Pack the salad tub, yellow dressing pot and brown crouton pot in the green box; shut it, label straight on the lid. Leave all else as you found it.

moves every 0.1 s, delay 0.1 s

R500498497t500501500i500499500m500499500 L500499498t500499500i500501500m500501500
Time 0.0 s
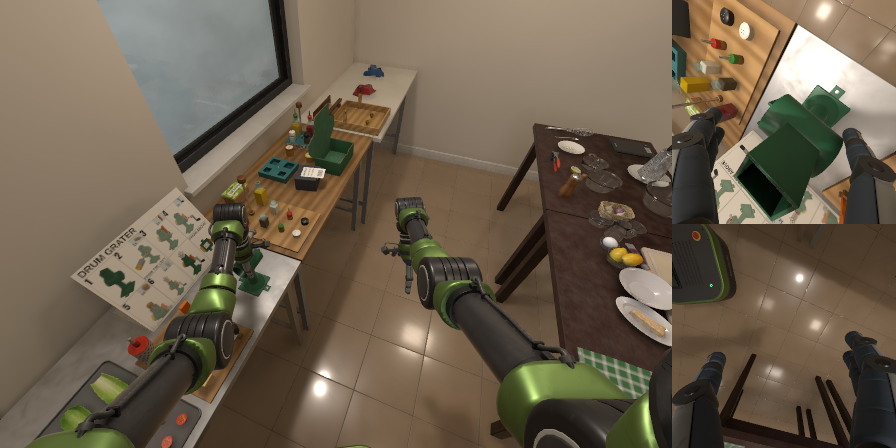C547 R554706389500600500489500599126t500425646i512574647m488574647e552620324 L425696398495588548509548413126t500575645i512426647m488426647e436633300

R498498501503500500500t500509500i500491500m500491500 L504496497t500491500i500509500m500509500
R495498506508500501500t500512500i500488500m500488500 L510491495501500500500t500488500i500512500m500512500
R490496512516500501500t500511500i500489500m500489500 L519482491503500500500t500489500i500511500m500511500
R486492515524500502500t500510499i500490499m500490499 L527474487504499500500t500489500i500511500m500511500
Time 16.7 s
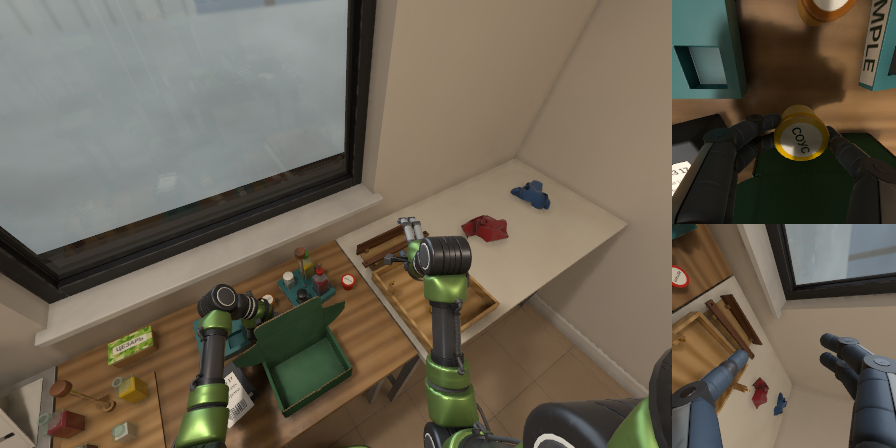C547 R543646375490542590496409542079t500451646i512547647m488547647e552657262 L442714339512599492588493546042t500548645i512489644m488489644e439657250

L467437476498480485500
L470437471498482485500
L474439465498484485500
L479441459498486486500
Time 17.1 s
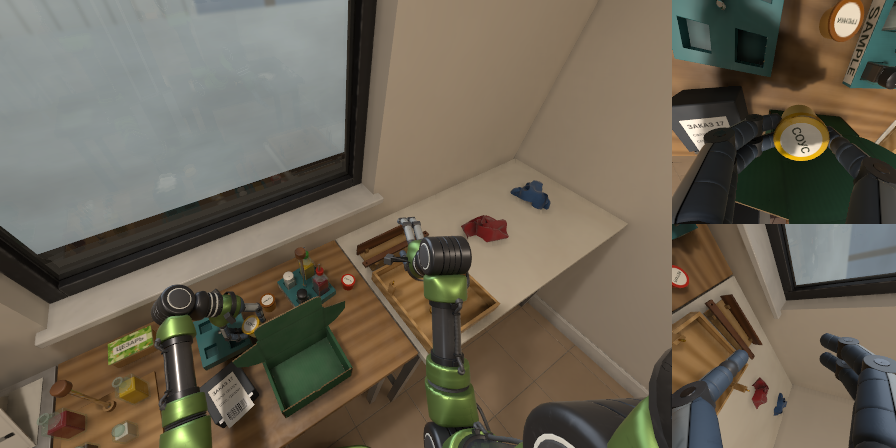C547 R543646375490542590496409542079t500451646i512547647m488547647e552657262 L434697333528596495576482562042t500548645i512489644m488489644e439658246

L486445454498489487500
L495450451498492488500
L509458450498496491500
L523468451497498493500
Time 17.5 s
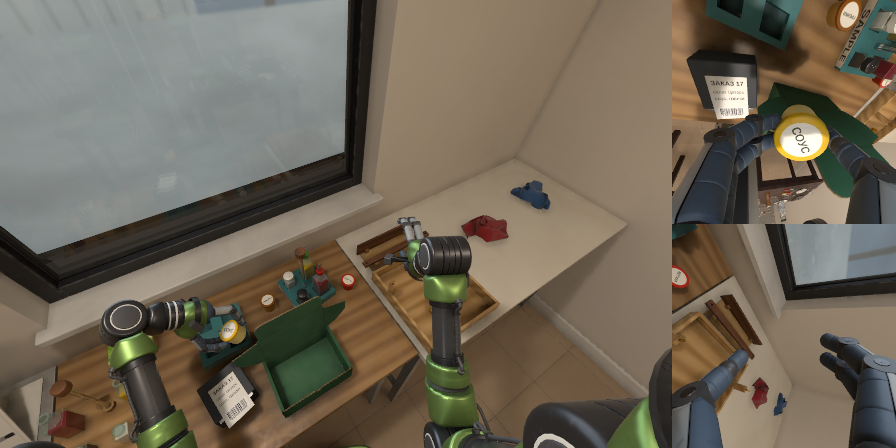C547 R543646375490542590496409542079t500451646i512547647m488547647e552657262 L428679320542591498563472573042t500548645i512489644m488489644e441658240

L539480455496501497500
L552491460496504500500
L562502466496506503500
L566510471497507505500
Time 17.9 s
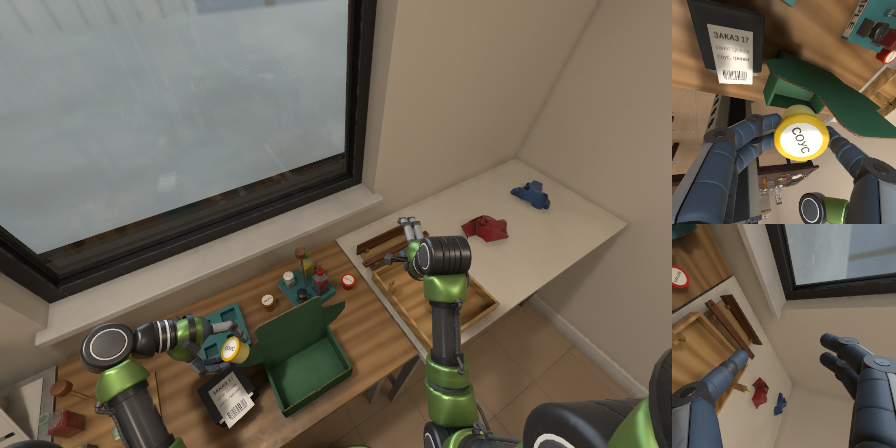C547 R543646375490542590496409542079t500451646i512547647m488547647e552657262 L438671306547588496561471574042t500548645i512489644m488489644e449657230

L568518478498508508500
L567525485499509509500
L565532494501509512500
L562539502503510513500
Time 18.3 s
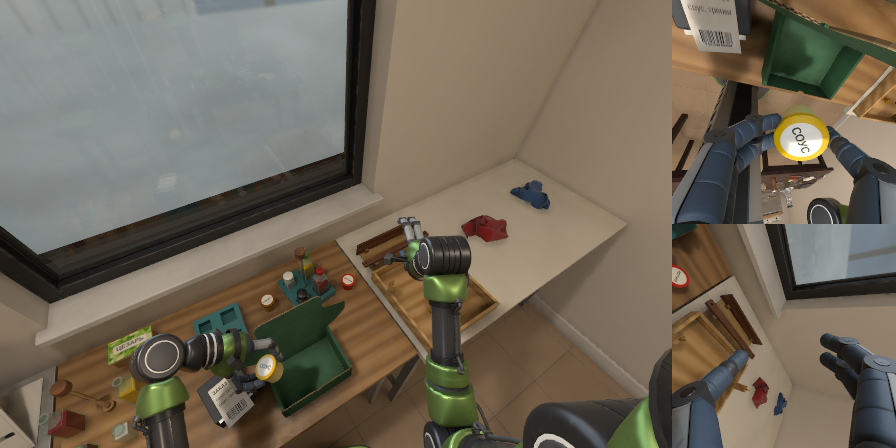C547 R543646375490542590496409542079t500451646i512547647m488547647e551657262 L459675298539591489569479569042t500548645i512489644m488489644e450655214

L556545512505510515500
L550550520507510517500
L542553528509510518500
L536554533511509518500
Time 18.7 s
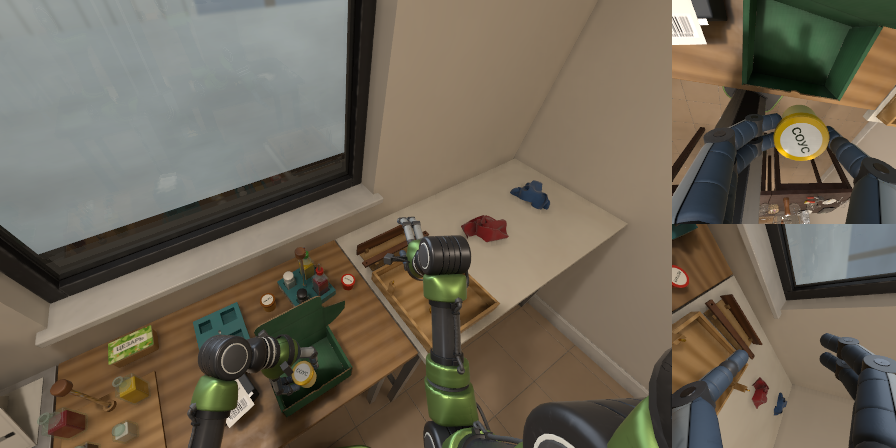C547 R543646375490542590496409542079t500451646i512547647m488547647e552657263 L477689301522597488579489561042t500548645i512489644m488489644e439655213

L527547532510508515500
L519538527509506512500
L511523518506504508500
L505512509504502504500
